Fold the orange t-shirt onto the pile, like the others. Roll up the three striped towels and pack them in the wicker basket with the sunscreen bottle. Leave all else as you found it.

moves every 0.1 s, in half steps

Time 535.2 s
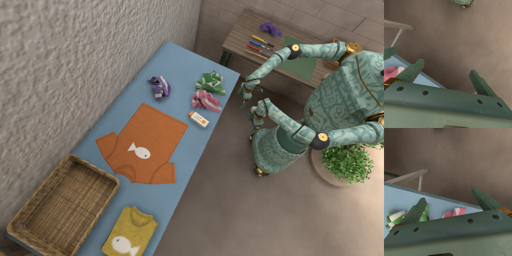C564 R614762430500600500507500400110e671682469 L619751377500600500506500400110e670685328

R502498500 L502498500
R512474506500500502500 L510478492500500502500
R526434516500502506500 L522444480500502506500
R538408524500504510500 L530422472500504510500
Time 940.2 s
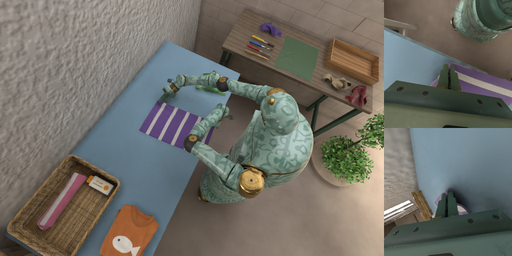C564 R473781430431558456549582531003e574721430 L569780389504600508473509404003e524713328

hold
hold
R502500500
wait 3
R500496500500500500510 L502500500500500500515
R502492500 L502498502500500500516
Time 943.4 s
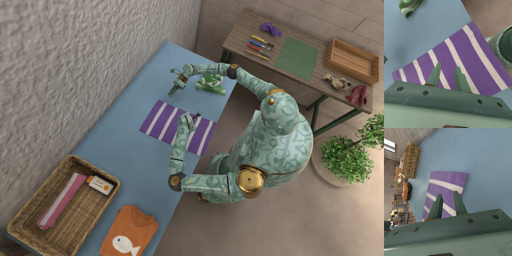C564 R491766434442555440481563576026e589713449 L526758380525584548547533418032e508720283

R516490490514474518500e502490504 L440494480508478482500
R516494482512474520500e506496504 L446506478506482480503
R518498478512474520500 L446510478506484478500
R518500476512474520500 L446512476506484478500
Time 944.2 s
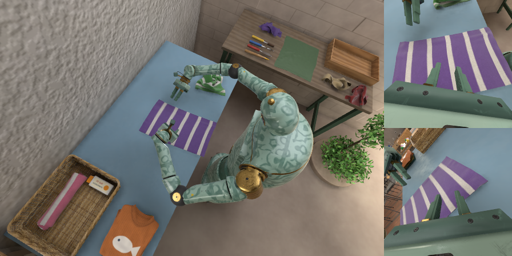C564 R497764426451552430438536570033e593714451 L502760371534570563574522436035e511727269

R516498478512474520500 L444510478506484480500
R516498478510474522500 L446510476506484480500
R518498478510474522500 L446512476506484478500
R518500478512474520504 L444510478506484478500
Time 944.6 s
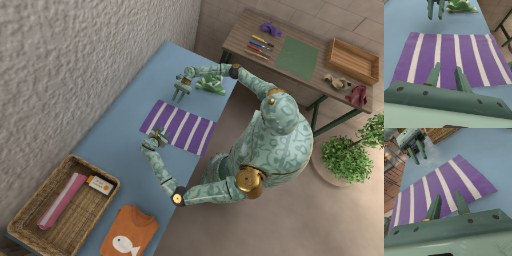C564 R501764421457551425419516557033e593715452 L488763365537559571585510448035e512728269

R518500478512474520500 L444510476506484480500
R518500480510476520500 L450508478506484482500
R512498488506486512500 L470506486504490488500
R504498496502496504500
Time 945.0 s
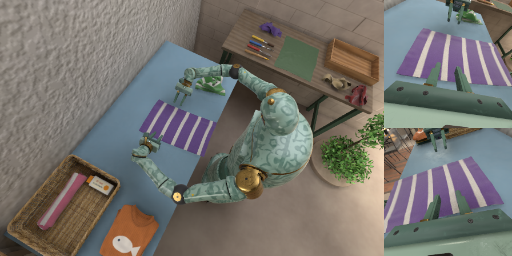C564 R504765417463551423410500544037e594715452 L478765361537551578590500457035e512729271

hold
hold
hold
B502499501
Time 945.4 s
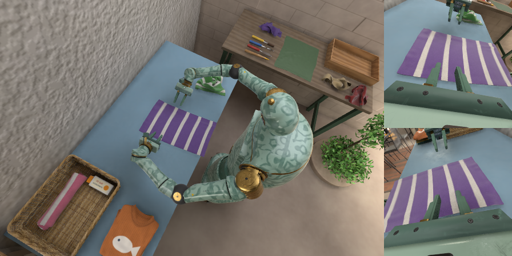C564 R504765417463551423410500543037e594715452 L478765361537551578590500457035e512729271

B505498502
B508496503
B511494504
B514492506
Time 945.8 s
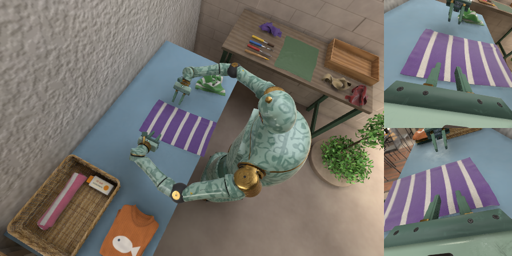C564 R501764419463551422410500543037e591715455 L475765362536551578591500458035e510729273

B516491507
B518491508
B520490508
B521490508
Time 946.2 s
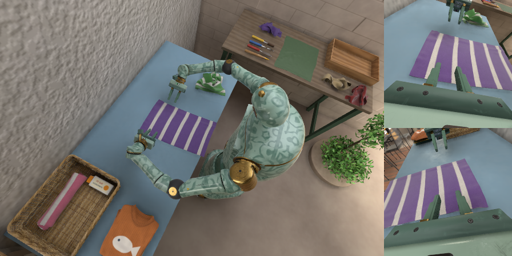C564 R494764423465551421409500540037e582715461 L469765366534551579592500460035e506729278

B521489508
B520489508
B518491508
B517492507
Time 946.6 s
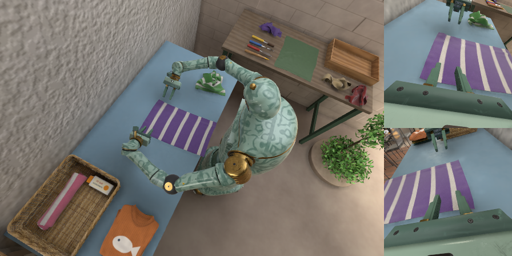C564 R485765428467551420408500538037e573715468 L462765370532551580593500462035e501729283

L500498498 B515492506
B512493505
B509495503
B506497502
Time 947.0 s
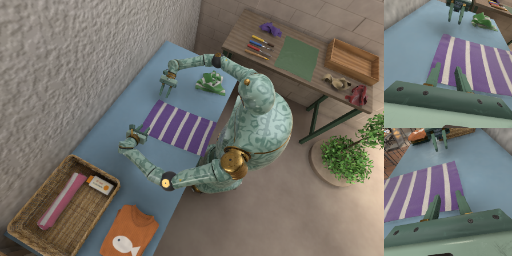C564 R480765431468551420407500537037e567715472 L457765373531551580593500464035e498729286

hold
hold
hold
hold
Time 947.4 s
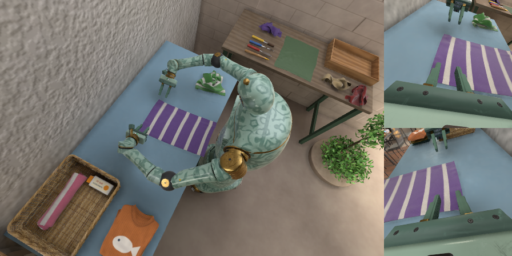C564 R479764431469551420407500537037e566715472 L457765373531551580593500464035e498729286

hold
R492522498 L492522508
R484544494 L484544516
R480554492 L478554520
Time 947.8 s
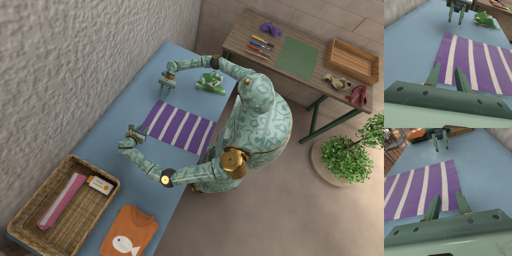C564 R478769430469551420407500537037e563718469 L455770374531551580593500464035e497729292

R482552494 L480550518
R490542496 L490540510
R498532498 L498530504
R500526500 L500528500500500500500
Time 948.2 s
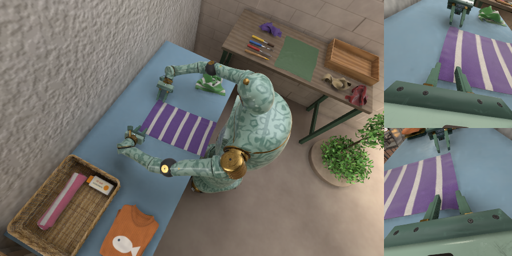C564 R475778430469551420407500536037e558723462 L452779377531551580593500464035e497730303

R500524500498500500500 L502526500502500500500
R500516500 L502516500
hold
hold
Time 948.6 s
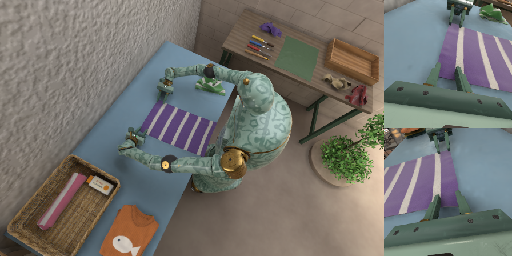C564 R475783429469550419407501536037e556725458 L452783377532550581593500464035e498730307

hold
hold
L498498500
hold
hold
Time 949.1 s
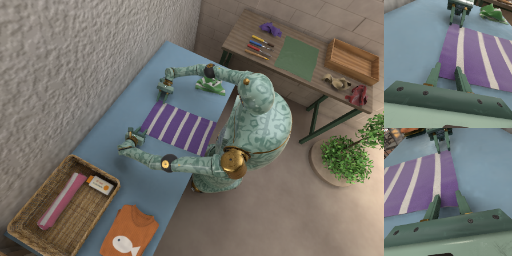C564 R475783429469550419407500536037e557725458 L452783377531550581593500464035e498729308

L500500500
hold
hold
R502502500 L502502500
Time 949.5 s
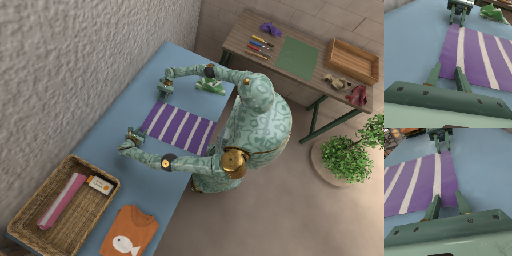C564 R475783429469550419407500536037e557725458 L452783377531550581593500464035e498729309

R502506500 L502506500
hold
hold
R500504500502500500493 L500504500498500500496
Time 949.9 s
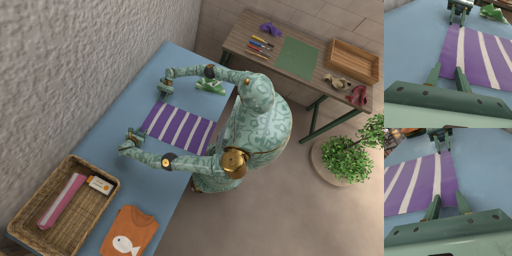C564 R475783429468550419407500536037e556726458 L452784377531550581593500464035e498729310

hold
hold
L500502500500500500500
R500504500500500500496 L500502500500500500494
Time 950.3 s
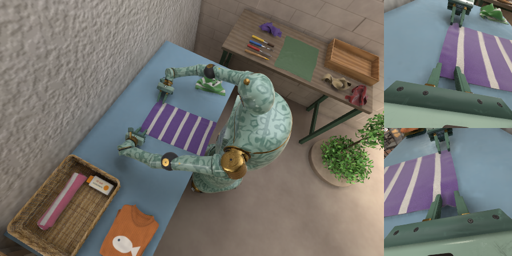C564 R475783429468550419407500536026e556726458 L452784377532550581593500464025e498729310

hold
hold
R500504500502500498495 L500502500498500500496
hold
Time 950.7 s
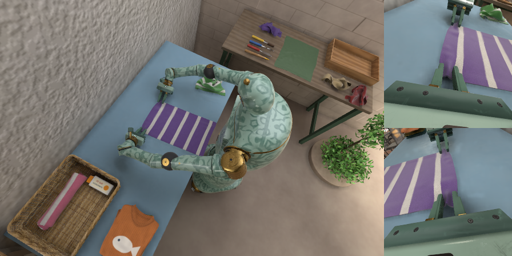C564 R475783429469550419407500536021e556726458 L452784377532550581593500464022e498729310

hold
R502504500500500500495 L500502500500500500495
hold
hold
hold
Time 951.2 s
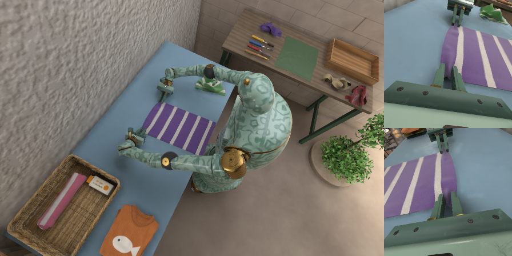C564 R475783429468549419407500536017e556726458 L452784377532550581593500464017e498728311

R500504500502500500496 L500504500498500502496
hold
L500502498500500500500
hold
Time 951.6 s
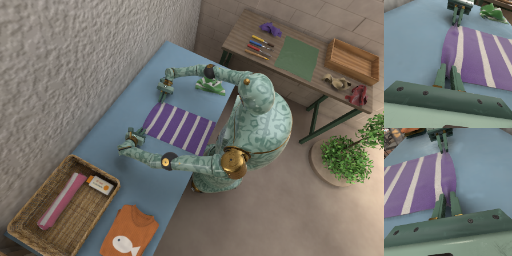C564 R475783429468549419407500536013e556726458 L452784377532550581593500463013e498729310

R500504500502500498496 L500504500500500500496
hold
L500502500498500500500
R500504500500500500500
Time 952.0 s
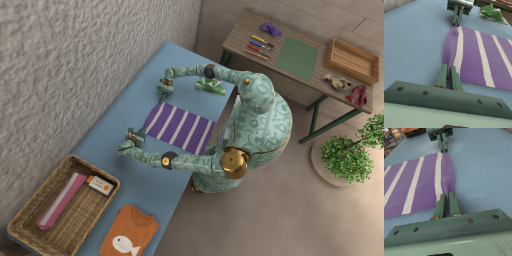C564 R475783429469550419407500536009e556725458 L452784377532550581593500463008e498728311

R502504500500500500497 L500504500498500500497
hold
L500502500500500500503
hold
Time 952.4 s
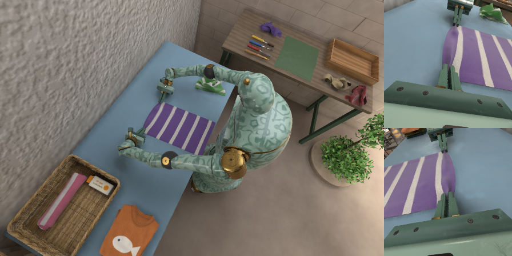C564 R475783429469549419407500536005e556726458 L452784377532550581593500463006e498728312

L500504500498500500495
R500504500502502500490
hold
hold
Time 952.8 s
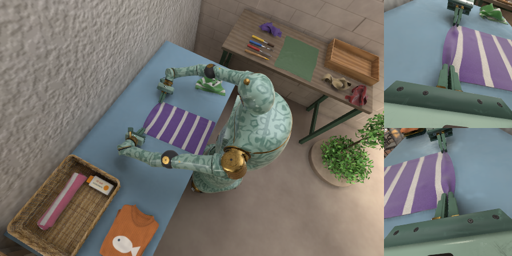C564 R475783429468550419407500537004e557726458 L452784377532550581593500463004e498728312

hold
hold
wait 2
R506488498498500500500 L506488496502498500500
R512472496496500502500 L512472494506498498500
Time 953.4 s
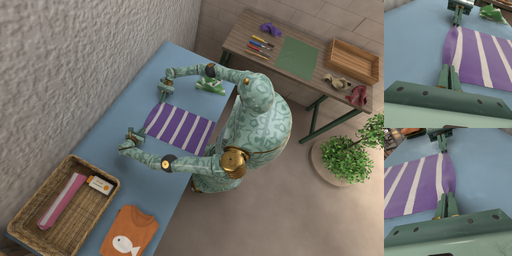C564 R476782429468549419407500537004e558725460 L453782377532549581593500464004e498730308

R514462494494500502500 L516460492508500498500
R518460494492498502500 L520458492508500498500
R524460492488498504500 L526458488512500494500
R532458488484500506500 L534458484516500492500
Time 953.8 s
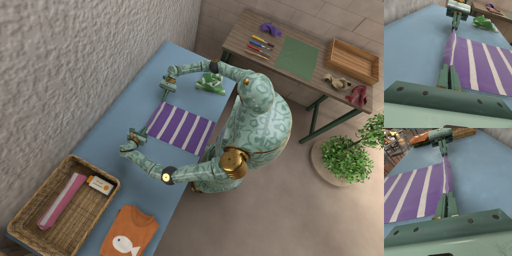C564 R480773428467542416407500537004e565723467 L457773375533542585593500464004e499733293

R538456486482500506500 L538456484518500492500
R538456486482500508500 L538456484518500494500
R536460486482500508500 L538458482518500494500
R536460486482498506500 L538460482518502492500
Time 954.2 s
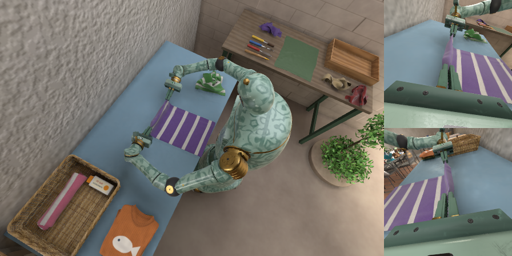C564 R488764425464529411407500537004e575724474 L466764371534530589593500464004e504737281

R540466486484498506500 L540466482516502492500
R542474484486500504500 L542474482514500494500
R542478484488500504500e538498516 L544478482512500496500
R542478484488498504500 L544480482512500496500
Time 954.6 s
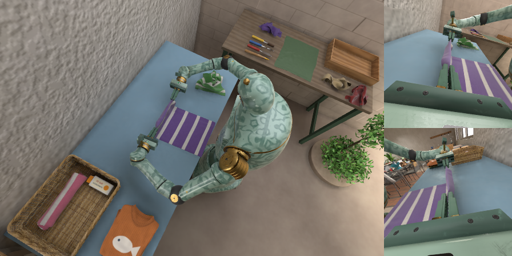C564 R497758421464519409407500537004e585724478 L475758367535519592593500464004e510740272

R544478484488498504500 L544478482512500494500
R542480484486500500500 L542480482510500490500
R526486490480504474500 L526488488496496468500
R508496496474508444500 L508496496480494442500
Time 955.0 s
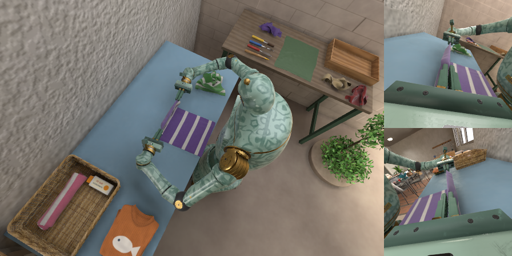C564 R504755419463512408408511538004e592724481 L482755364536513593593490466004e515741265

R500500500472508430500 L500500500474492430500
R500500502472510428500 L500500500472492428500
R502500500474510428500e492480506 L502498500470492428500
R500498500474510430500 L500498500470490428500
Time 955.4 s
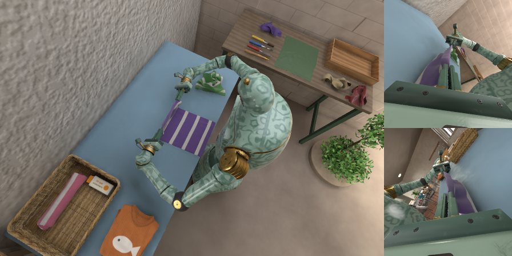C564 R504755419464512408436569534004e590721481 L482755365537512592570431482004e514739264

R500498500472510430500 L500500500472490430500
R502500500472510430500 L500500498472490430500
R502500500472510430500 L500498498472492430500
R500498500472510428500e488480504 L502498500472492430500
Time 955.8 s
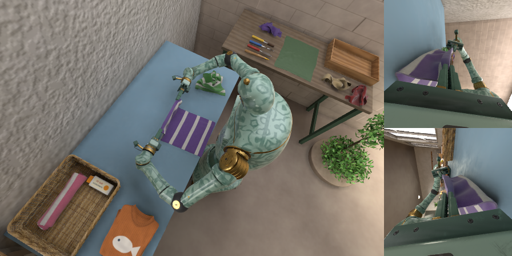C564 R504755419463512408478595521004e589718482 L482755364536512592531405500004e512737263

R500500500472508428500 L502500500470490428500
R500500500472508430500 L500500500472490428500
R502500500472510428500 L500498500472492430500
R502498500472510428500 L502498498472492430500
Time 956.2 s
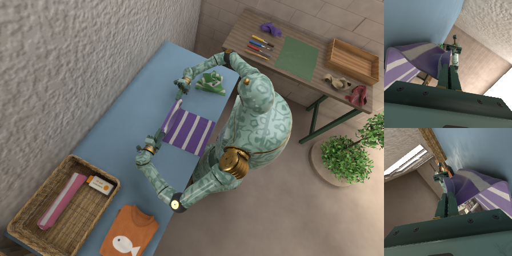C564 R504755419464512408539592497004e587715483 L482755365536512592470408524004e511735263

R502498500472510428500 L500500498470490428500
R502500500474508430500e488480502 L500500500472490430500
R500498500472508430500 L500498500472492430500
R500498500472510428500 L502498498472492428500
